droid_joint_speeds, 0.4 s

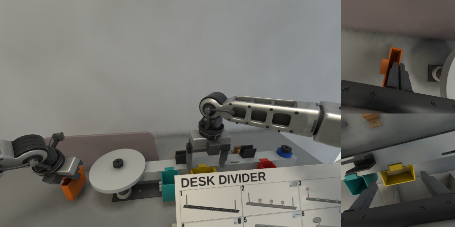R joints 96 20 -98 81 -83 85 47, 495 -67 911, 0 0 -100, 22 -98 0, 99. L joints 103 77 -121 111 -113 53 47, 459 381 845, 42 3 -91, 8 -100 0, 2. Torso joints 363. Base. Head 6 26. Camera 132 10 1268, 89 9 -44, 10 -99 0

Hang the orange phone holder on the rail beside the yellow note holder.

[0.00, 0.00, 0.00, 0.00, 0.00, 0.00, 0.00, 0.10, 0.07, 0.04, 0.07, 0.03, 0.08, 0.12, -0.07, 0.97, 0.000, 0.000, 0.000, 0.000, 0.00, 0.00]
